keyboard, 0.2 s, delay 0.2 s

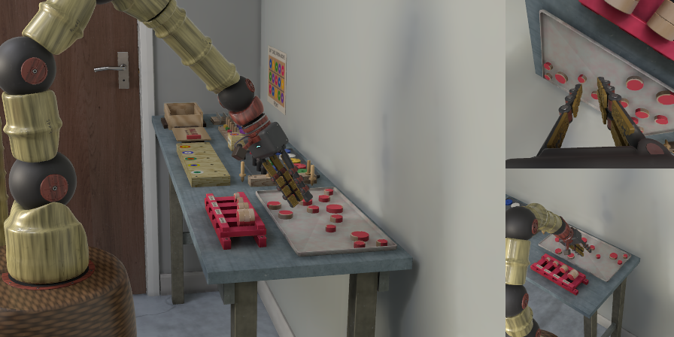R 113 512 1639, 54 84 -4, -55 38 74, 30. Base. Camera 600, 0 27 96, 100 -1 0

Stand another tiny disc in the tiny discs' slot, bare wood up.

> d14 f6 i8 e21 j5
